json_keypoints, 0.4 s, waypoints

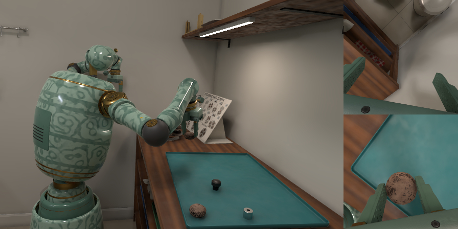R 355 -463 154, 24 4 -97, 22 -98 1, 46. L 445 262 240, 0 0 -100, 0 100 0, 110. Base. Camera -511 -1144 450, 72 67 -19, 69 -72 6
{"right": {"points": [326.3, -468.0, 270.6, 347.6, -430.5, 153.9, 362.3, -495.0, 154.6]}, "left": {"points": [444.8, 262.2, 360.4, 444.7, 327.3, 240.4, 444.8, 197.3, 240.3]}, "base": [0.0, 0.0, 0.000]}

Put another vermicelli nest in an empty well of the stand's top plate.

{"right": {"points": [391.2, -331.9, 300.0, 412.9, -294.0, 184.0, 428.2, -354.8, 183.9]}, "left": {"points": [445.1, 262.5, 360.6, 445.0, 327.5, 240.6, 445.1, 197.5, 240.6]}, "base": [0.1, 0.1, 0.000]}
